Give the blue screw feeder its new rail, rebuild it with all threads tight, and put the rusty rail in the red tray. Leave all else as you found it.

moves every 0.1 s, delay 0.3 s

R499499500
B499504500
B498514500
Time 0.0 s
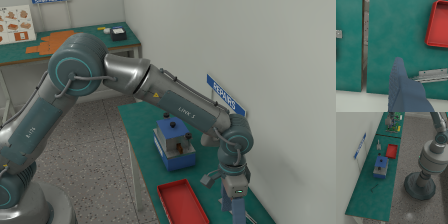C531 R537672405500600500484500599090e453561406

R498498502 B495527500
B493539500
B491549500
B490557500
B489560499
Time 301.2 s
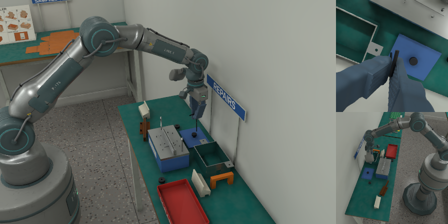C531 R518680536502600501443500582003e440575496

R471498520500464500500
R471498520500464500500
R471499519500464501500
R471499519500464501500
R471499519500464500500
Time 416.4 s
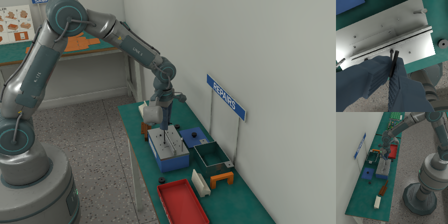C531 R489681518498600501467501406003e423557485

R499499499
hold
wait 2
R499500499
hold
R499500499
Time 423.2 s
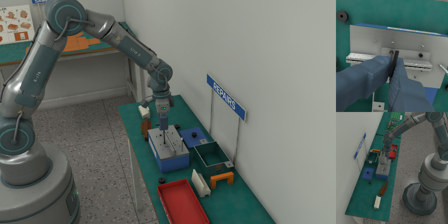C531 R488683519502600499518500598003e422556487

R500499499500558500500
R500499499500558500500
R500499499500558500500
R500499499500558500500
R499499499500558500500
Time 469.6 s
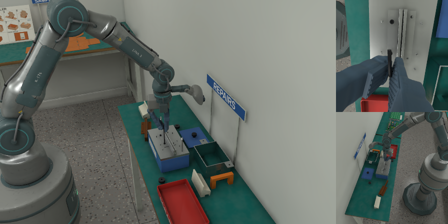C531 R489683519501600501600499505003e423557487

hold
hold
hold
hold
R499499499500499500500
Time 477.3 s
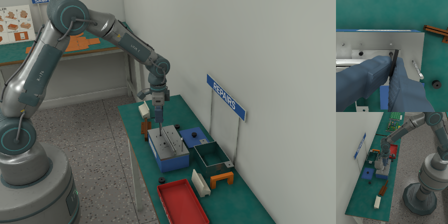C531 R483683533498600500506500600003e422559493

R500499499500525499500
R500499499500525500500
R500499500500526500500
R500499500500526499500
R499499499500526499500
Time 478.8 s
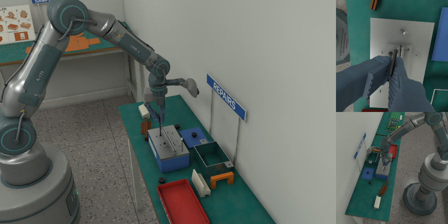C531 R484683533500600502600500496003e421558493

R499499499500526500500
R499499499499526501500
R499499499500525501500
R499499499500516501500
R499499499
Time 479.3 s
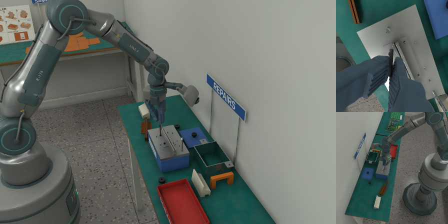C531 R484683533501600502589500454003e421558493

hold
hold
R499499500500493500500
R499499500500485500500
R499499500501489501500
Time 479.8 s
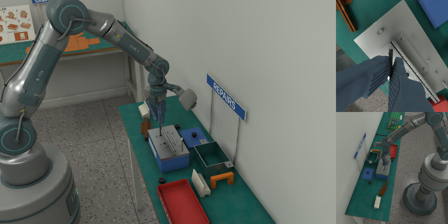C531 R484683533501600502582500442003e421558493

R499499499501496501500
hold
hold
R499497499500498500500
R499495499500494500500
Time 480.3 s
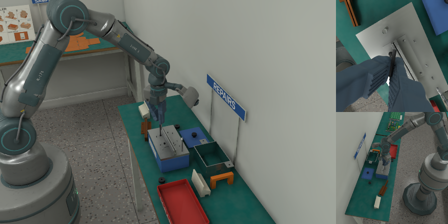C531 R484683533501600502589500455002e421558493

R499494499500488500500
R499493499501480500500
R498496499501466500500
R498499499500452500500
R498499500500446500500
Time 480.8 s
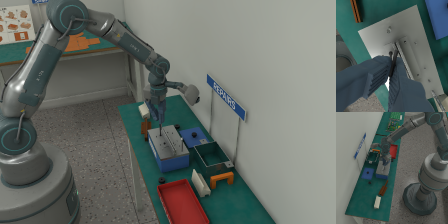C531 R484682533500600502596500473003e421558492

R498499500501445500500
R498499499501445500500
R498499498501445500500
R498498498501445501500
R499498498500447501500
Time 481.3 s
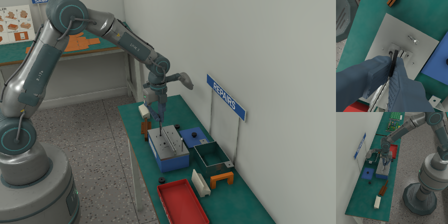C531 R484682534499600501576500565003e421558493

R499499498500457500500
R498500498500470500500
R499499498500485501500
R499499499500495501500
hold
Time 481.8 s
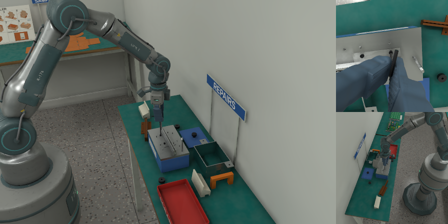C531 R483682533498600500500500600003e421558493

R499499499
R499498499500500499500
hold
hold
R499500498
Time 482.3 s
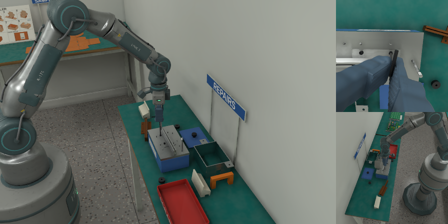C531 R483682533498600499495500600003e421559493

hold
R499500499501499500500
R499500499
R499501499500500500500
hold
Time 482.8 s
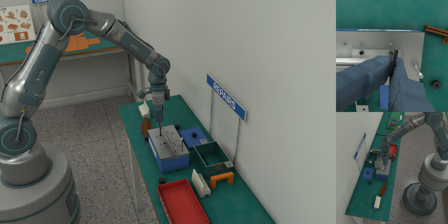C531 R483683533498600500494500600003e421558493

hold
hold
R499500499
R499498499
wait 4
R500499499
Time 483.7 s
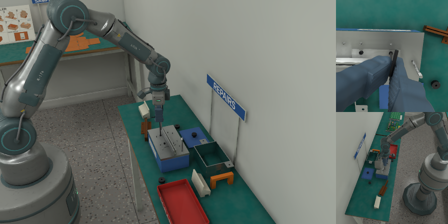C531 R483683533498600500494500600003e421559493

R500500499
R499501499
R499502499
hold
hold
R499500499
R499498499
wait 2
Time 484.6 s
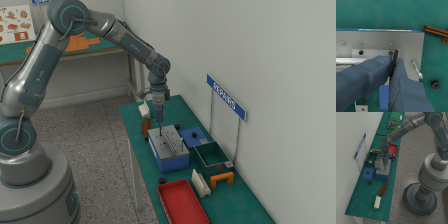C531 R483683533498600500495500600003e422559493

hold
hold
R499499499
R499500499
R499501499
R499501499
hold
hold
R499500499
R499498499
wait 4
R499499499
R499500499
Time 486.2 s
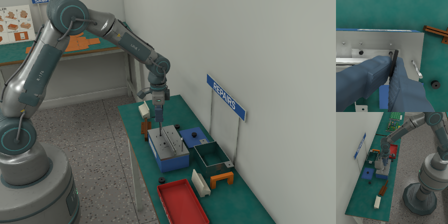C531 R483683533498600500494500600003e421558493

R499501499
R499501499
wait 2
R499499499
R499496499
R500491499
R501488499
R501490499
R500494499
hold
R499498499
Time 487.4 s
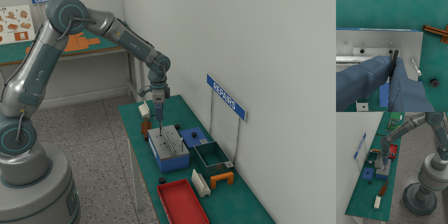C531 R484679533498600500494500600003e420558492

hold
hold
R498503498
R497507498500500499500
R497507498
R499504499
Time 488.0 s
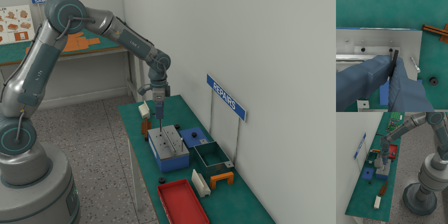C531 R483679533498600500494500600003e420558492

R499502499
hold
hold
hold
hold
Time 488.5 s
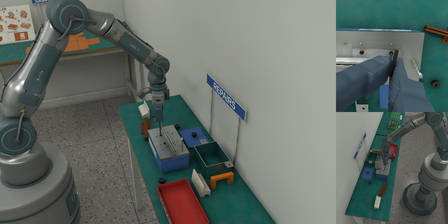C531 R483682533499600500494500600003e421558493

R500499499
R500500499
hold
R499500499
R499501498
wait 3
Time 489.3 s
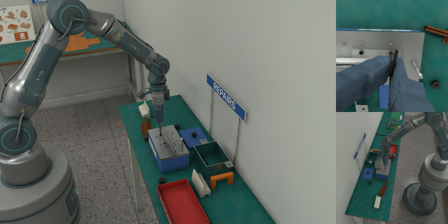C531 R483683533499600500494500600003e421558493

R499499499
R499497499
hold
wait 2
R499499499
R499500499
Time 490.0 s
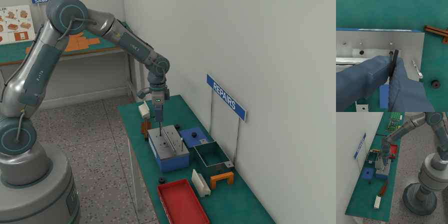C531 R483682533499600500494500600003e421558493

hold
R499500499
R499501499
hold
hold
R499499499
R499497498
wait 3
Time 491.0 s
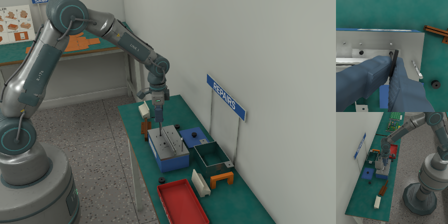C531 R483683533499600499494500600003e421558493

R499499499
R499500499
hold
R499500499
R499501499
hold
hold
R499500499
R499499499
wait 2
R499500499
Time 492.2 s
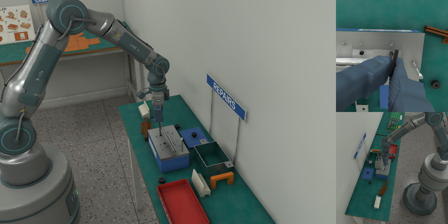C531 R483683533499600499494500600003e421558493

R499501499
hold
hold
R499500499
R499498499
hold
R499498500
hold
R499499499
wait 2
R499500499
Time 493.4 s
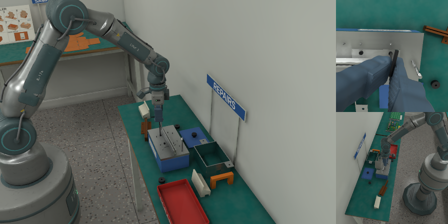C531 R483683533499600500494500600003e421558493

R499501499
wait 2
R499499499
R500496499
R501491498
R502488498
R501490499
R500494499
R499497499
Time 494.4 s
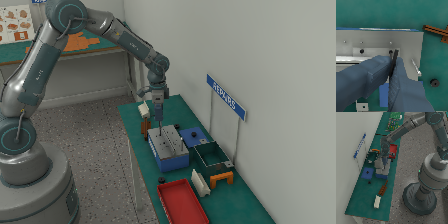C531 R483680533499600500495500600003e420557492

hold
hold
R498503499
R497508498
R497508499
R498505499
